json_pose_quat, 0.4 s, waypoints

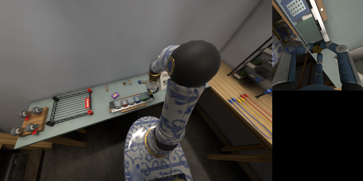R 395 -32 76, 1 -1 -100, 69 -72 1, 28, tips 0 -22 145, 20 4 144, -16 18 145. Base. Camera 12 140 673, 57 -9 -81, -15 -99 0
{"arm": {"position": [0.395, -0.032, 0.076], "rotation": [0.005, 0.927, 0.374, 0.002], "gripper": 0.028, "thumb": [0.000, -0.022, 0.145], "index": [0.020, 0.004, 0.144], "middle": [-0.016, 0.018, 0.145]}, "base": [0.000, 0.000, 0.000]}

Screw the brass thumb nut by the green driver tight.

{"arm": {"position": [0.395, -0.032, 0.077], "rotation": [0.003, 0.696, 0.718, 0.001], "gripper": 0.027, "index": [0.018, 0.005, 0.144], "middle": [-0.017, 0.018, 0.145]}}
